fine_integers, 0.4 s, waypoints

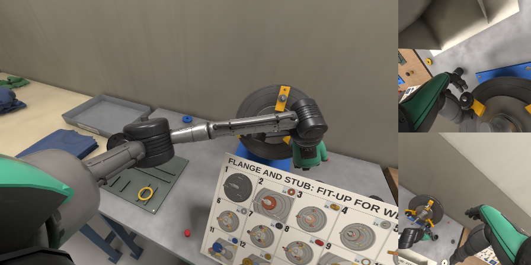R 473 -151 594, 0 0 -100, 100 0 0, 96, tips 15 -12 123, 21 106 124, 4 106 125, -13 107 122, -28 104 102. L 553 -70 178, 86 2 -50, 43 48 76, 49, tips 15 -14 124, 24 -78 125, 7 -79 125, -10 -42 64, -21 -39 57. Base. Head 26 39. Camera 89 37 565, 68 33 -65, 43 -90 -1
47338,-15116,59410,-22207,-22205,-6,9600,1494,-1203,12306,2111,10564,12424,395,10633,12532,-1255,10668,12163,-2815,10436,10223,55338,-7020,17754,10909,18717,6507,4906,1513,-1447,12447,2409,-7835,12486,656,-7869,12524,-999,-4162,6410,-2127,-3909,5719,0,0,0,4465,6841

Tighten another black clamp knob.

47351,-15120,59390,-22211,-22204,3,9600,1492,-1200,12307,2112,10562,12425,393,10631,12533,-1256,10666,12164,-2816,10434,10224,55409,-6890,17823,9817,19115,5890,4888,1562,-1458,12443,2409,-7851,12486,655,-7875,12520,-1011,-4044,6556,-2112,-3905,5968,1,3,0,4460,6839
